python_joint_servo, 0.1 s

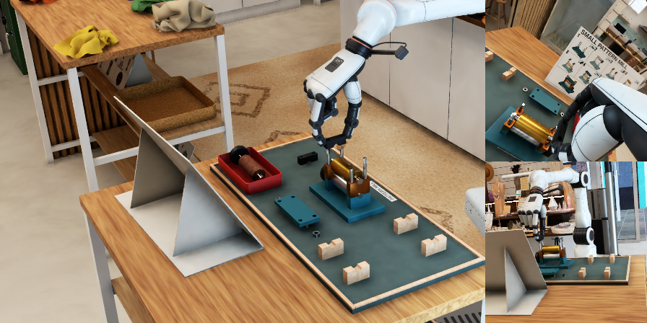R joints -1 -8 101 -4 61 -37, 583 68 167, 1 0 -100, 96 29 1, 28, tips 22 33 176, 22 100 178, 9 64 89, -14 61 79, -31 59 72. Torso joints 334. Camera 970 1722 994, -9 -88 -46, -99 14 -8
arm.servo_j([-0.017, -0.147, 1.756, -0.070, 1.062, -0.643])
arm.gripper.move(0.028)
arm.move_thumb(0.022, 0.033, 0.176)
arm.move_index(0.022, 0.100, 0.178)
arm.move_middle(0.009, 0.064, 0.089)
arm.move_ring(-0.014, 0.061, 0.079)
arm.move_little(-0.031, 0.059, 0.072)
torso.move(0.334)

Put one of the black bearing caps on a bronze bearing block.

arm.servo_j([-0.019, -0.149, 1.788, -0.056, 1.026, -0.637])
arm.gripper.move(0.013)
arm.move_thumb(0.023, 0.050, 0.173)
arm.move_index(0.024, 0.083, 0.174)
arm.move_ring(-0.014, 0.062, 0.079)
arm.move_little(-0.030, 0.059, 0.072)
